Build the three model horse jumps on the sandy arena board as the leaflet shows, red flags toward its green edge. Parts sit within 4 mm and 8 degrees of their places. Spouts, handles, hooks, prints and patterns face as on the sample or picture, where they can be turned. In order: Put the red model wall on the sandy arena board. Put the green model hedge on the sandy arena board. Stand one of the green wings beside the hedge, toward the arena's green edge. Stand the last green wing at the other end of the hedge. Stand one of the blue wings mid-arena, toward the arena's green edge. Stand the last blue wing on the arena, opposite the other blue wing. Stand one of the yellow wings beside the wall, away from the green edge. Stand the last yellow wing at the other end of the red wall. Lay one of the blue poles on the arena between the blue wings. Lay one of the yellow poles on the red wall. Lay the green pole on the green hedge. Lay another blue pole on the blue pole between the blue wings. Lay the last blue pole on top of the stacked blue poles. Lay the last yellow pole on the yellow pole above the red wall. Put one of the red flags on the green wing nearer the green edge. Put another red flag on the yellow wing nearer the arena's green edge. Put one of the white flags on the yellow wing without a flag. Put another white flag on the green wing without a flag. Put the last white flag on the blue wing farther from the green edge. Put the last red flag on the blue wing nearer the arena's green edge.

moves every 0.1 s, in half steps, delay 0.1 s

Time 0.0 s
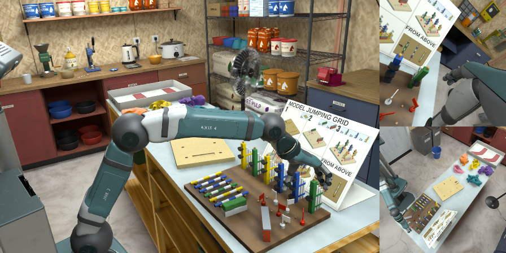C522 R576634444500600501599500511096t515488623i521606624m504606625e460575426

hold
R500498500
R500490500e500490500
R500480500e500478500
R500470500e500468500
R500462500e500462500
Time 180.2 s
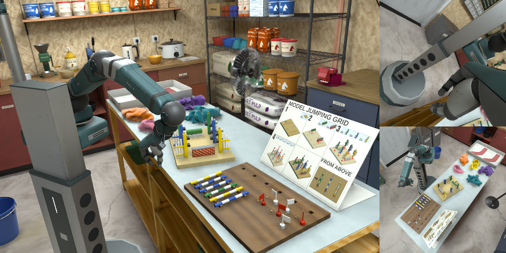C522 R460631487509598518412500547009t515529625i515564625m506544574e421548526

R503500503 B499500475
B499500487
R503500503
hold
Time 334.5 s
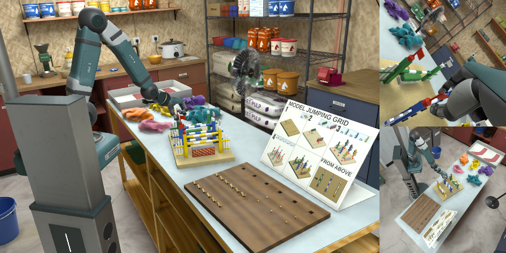C522 R481631594526596509567475570012t515527624i515566626m506543574e414512537

R495498477
R498500486500502500500
R504500499
R504500499
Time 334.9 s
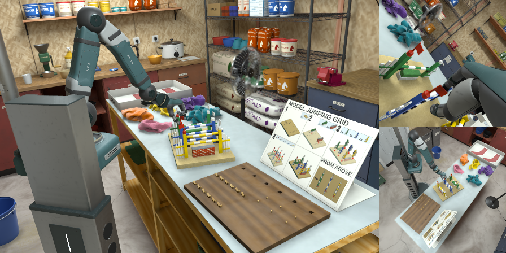C522 R481631591527596509569475568012t515527625i515566626m506543574e413512536

R496500490
R488500484
R486500485500500500500
R489500491
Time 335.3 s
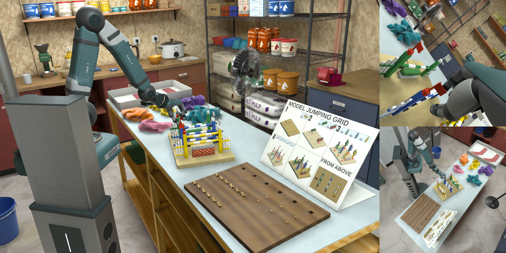C522 R480631589527596508569475568012t515527625i515566626m506543574e412511535

R496500496500500500500
R501494501
R507486505
R510472505
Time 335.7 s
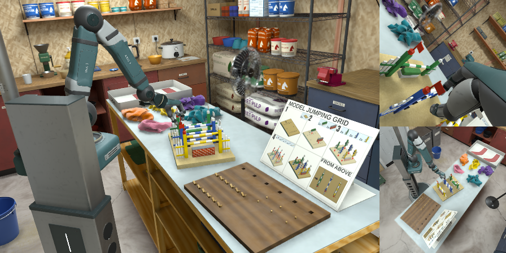C522 R479630588527596508569475568012t515527625i515566626m506543574e411511535

R506456503
R501458501
R500476500
hold
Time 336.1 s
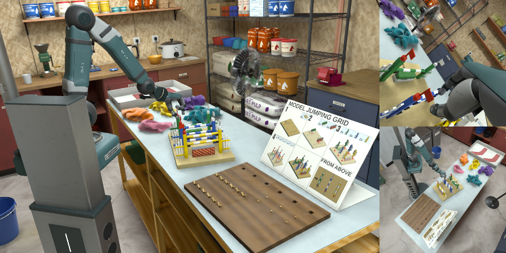C522 R480622589527596508569475568012t515527624i515566626m506543574e406509530

hold
hold
R502484490497500500500
R502470479492498500500
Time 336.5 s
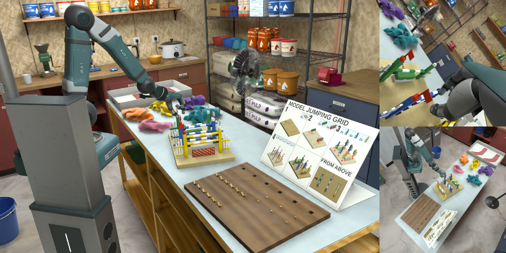C522 R480622589527596508569475568012t515527625i515566626m506543574e405509530

R503474459482494498500
R504490445473492498500
R507506442473492498500
R506520448476492500500
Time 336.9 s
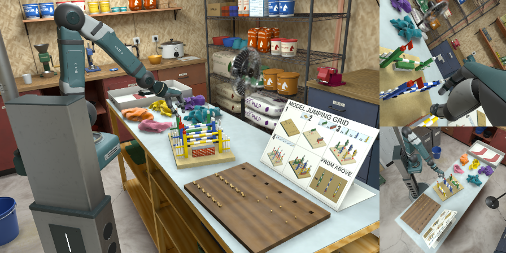C522 R481618580528596496566484574012t515527625i515566626m506543574e399508525

R504532463484496501500
R504540480
R502544493497500500500
R502540496
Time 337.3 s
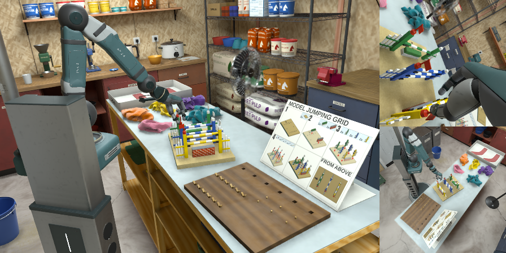C522 R482625573528595488564491576012t515527625i515566626m506543574e402508526

R500524492500502500500
R502508485501504499500
R505500482500504500500
R506498483500504500500
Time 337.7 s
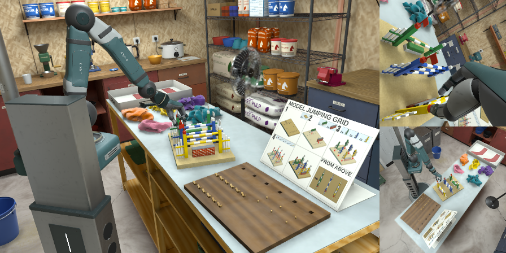C522 R482629571528595487565491575012t515527625i515566626m506543574e406509528

R509500486500504500500
R509500489500504500500
R502500496
R496500498500500500500
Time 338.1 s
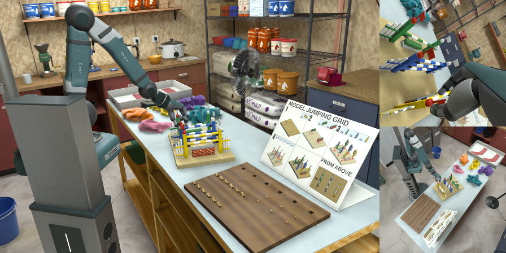C522 R484629568528595486567491574012t515527625i515566626m506543574e407509528

R502500493500502500500
R513500488500504500500
R520500489500504500500
R519500494500504500500
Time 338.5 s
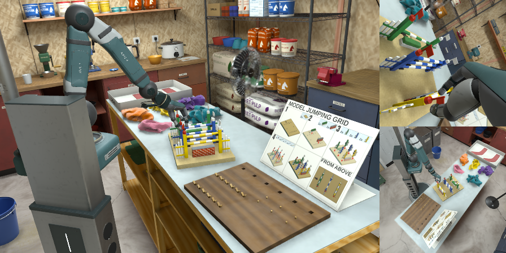C522 R485629567528595486569491572012t515527625i515566626m506543574e407509528

hold
R503498497
R496494498
R492486500500498500500
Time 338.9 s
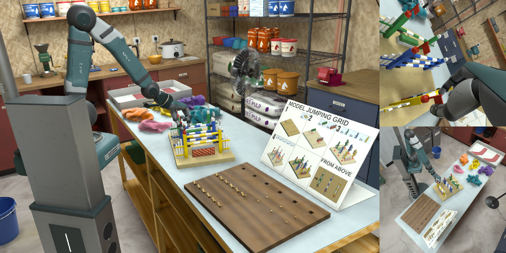C522 R486629566527595485569491571012t515527625i515566626m506543574e408509528

R490470501
R496454501
R499450501
R499454501
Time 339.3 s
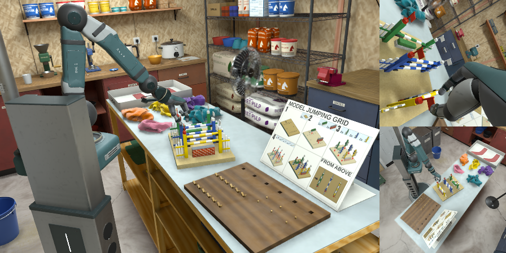C522 R485623566528595485569491572012t515527625i515566626m506543574e401508525

R500472500
R500490500
hold
hold
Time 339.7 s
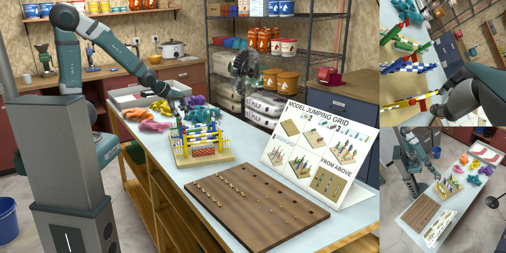C522 R485617566527595485569491572012t515527625i515566626m506543574e396508522

R500468500t501495500i500505500
R500438500t501483500i500517500
R499428499t501472500i500528500
R500436500t500467499i500533498
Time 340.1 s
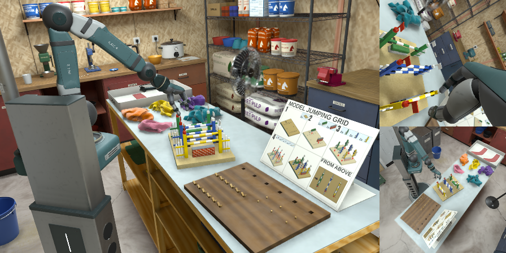C522 R485609566528595486569491572027t515518625i515576626m506543574e391508520

R501462501
R501486501t499486498i500512498
Rt500495499
hold
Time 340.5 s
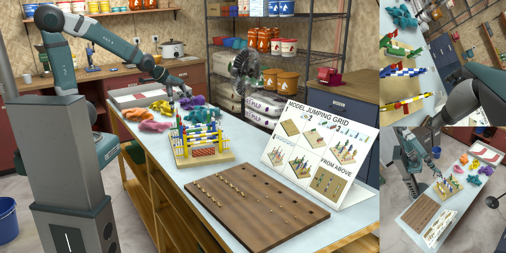C522 R485602567527595486569491572071t515489623i515605624m506543574e385508517

hold
hold
hold
hold
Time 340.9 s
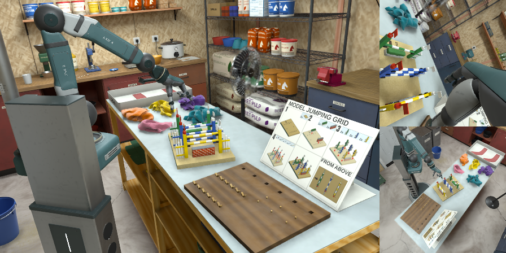C522 R485602567527595486569491572071t515488623i515604624m506543574e386508517

hold
hold
hold
hold
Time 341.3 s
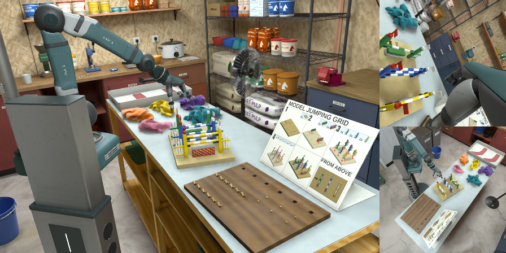C522 R485602567527595486569491572071t515488623i515604624m506543574e386508517

done
